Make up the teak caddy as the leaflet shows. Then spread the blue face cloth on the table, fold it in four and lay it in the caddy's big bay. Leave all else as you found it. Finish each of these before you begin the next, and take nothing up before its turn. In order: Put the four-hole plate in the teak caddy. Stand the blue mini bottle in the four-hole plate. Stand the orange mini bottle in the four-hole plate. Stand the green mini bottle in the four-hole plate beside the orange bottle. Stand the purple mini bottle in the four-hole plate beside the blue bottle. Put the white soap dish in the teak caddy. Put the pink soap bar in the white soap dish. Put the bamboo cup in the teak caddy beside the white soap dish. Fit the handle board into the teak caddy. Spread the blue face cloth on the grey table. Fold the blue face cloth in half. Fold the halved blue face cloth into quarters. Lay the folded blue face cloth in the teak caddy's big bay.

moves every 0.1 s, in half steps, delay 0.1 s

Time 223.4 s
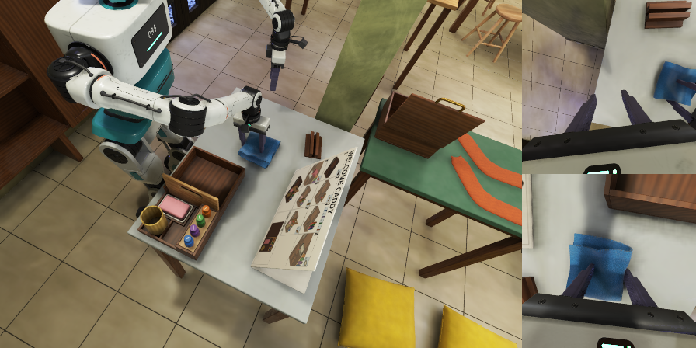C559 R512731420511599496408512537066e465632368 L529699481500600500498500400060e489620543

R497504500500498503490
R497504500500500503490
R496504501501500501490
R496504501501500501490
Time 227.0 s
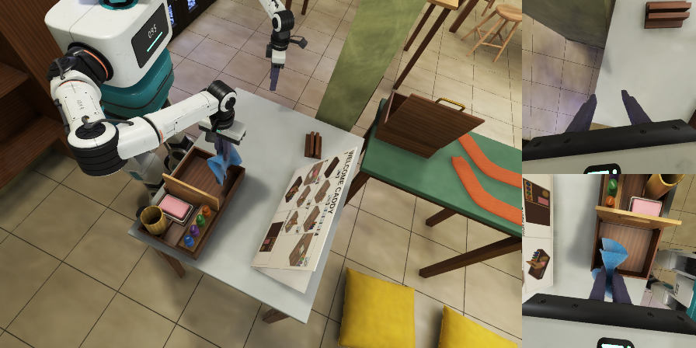C559 R483695376501600500408500540013e428615326 L529699481500600500498500400060e489620543

R480564470499502501500
R492554486
R497538494
R501518499
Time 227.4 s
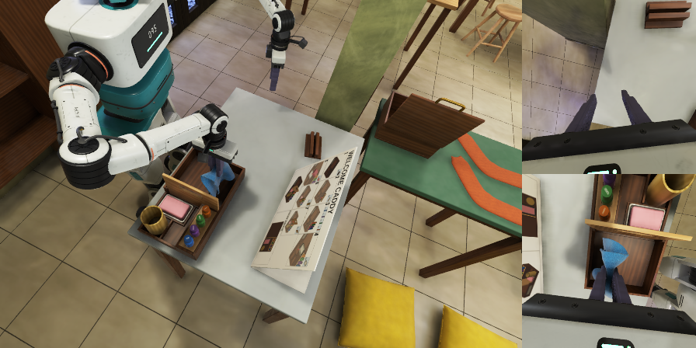C559 R480707372500600500408500540013e426620323 L529699481500600500498500400060e489620543

R500504500
hold
hold
R500500500501502501500
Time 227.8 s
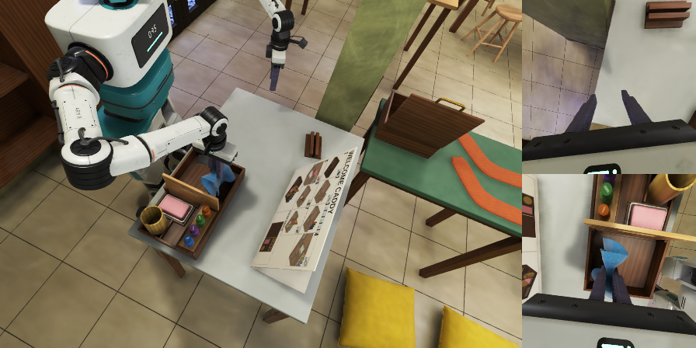C559 R480707372500600499408500540013e426620323 L529699481500600500498500400060e489620543

hold
hold
hold
hold
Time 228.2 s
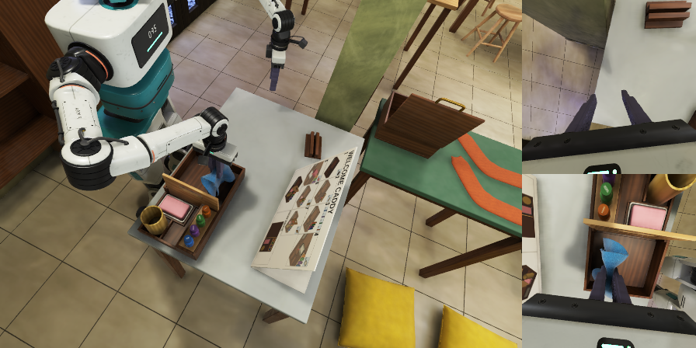C559 R480707372500600500409500541013e426620323 L529699481500600500498500400060e489620543

hold
hold
hold
hold
